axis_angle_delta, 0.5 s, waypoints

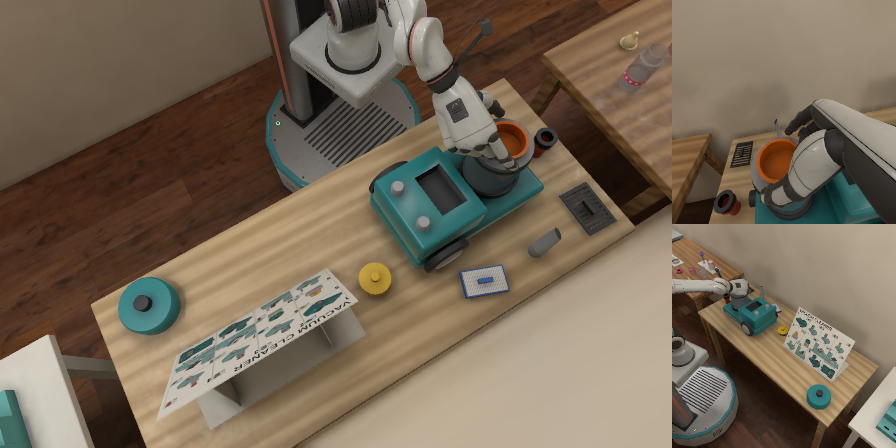R 605 -101 248, 44 51 -74, 76 -65 0, 77, tips 22 -1 177, 22 133 178, 9 61 101, -14 58 87, -31 56 80. Base. Camera 715 -697 1133, -26 22 -94, 73 69 -4

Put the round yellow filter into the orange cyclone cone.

position: -0.2 -3.5 3.9; rotation: -0.59 0.45 0.67 6.2; gripper: 7.1; thumb: -0.1 0.5 0.0; index: 0.0 -0.7 0.0; middle: 0.0 0.1 0.5; ring: 0.0 -0.1 0.6; little: 0.1 -0.1 0.4
base: 0.0 0.0 0.0
